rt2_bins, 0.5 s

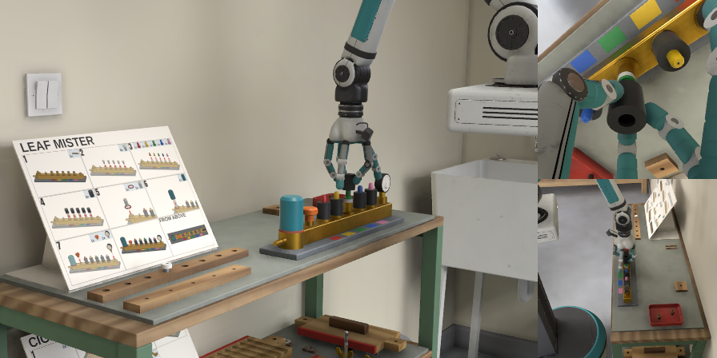R 466 -123 145, 0 0 -100, 98 -19 0, 25, tips 0 -19 145, 90 -29 145, 12 16 146, -13 17 146, -90 -30 145. Camera -163 1670 441, 42 -89 -16, -90 -43 1

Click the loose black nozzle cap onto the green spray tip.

0 128 128 124 128 128 128 238 128 128 128 128 128 128 128 128 128 128 128 128 128 128 128
